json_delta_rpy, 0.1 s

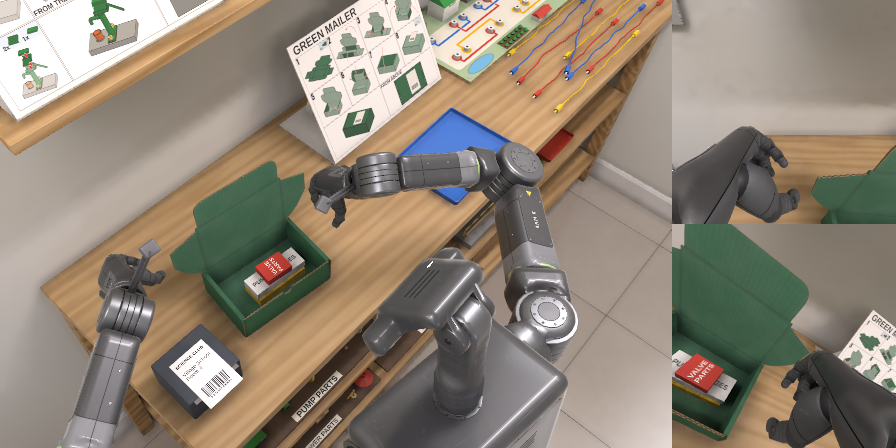R 508 -146 974, 1 5 -100, 100 -3 1, 27, tips 15 18 125, 15 76 126, 7 43 74, -10 40 66, -21 39 59. L 598 197 998, 22 -61 -76, -94 -35 0, 18, tips 15 -24 124, 15 -70 125, 6 -43 74, -10 -40 66, -21 -39 60. Base. Camera -100 368 2018, 44 -39 -81, -64 -76 2

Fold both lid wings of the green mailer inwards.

{"right": {"position": {"x": 1.3, "y": -12.7, "z": 3.0}, "rotation": {"roll": 3.3, "pitch": -0.1, "yaw": -1.7}, "grip": 0.27, "index": {"index_x": 0.0, "index_y": -1.0, "index_z": 0.1}}}
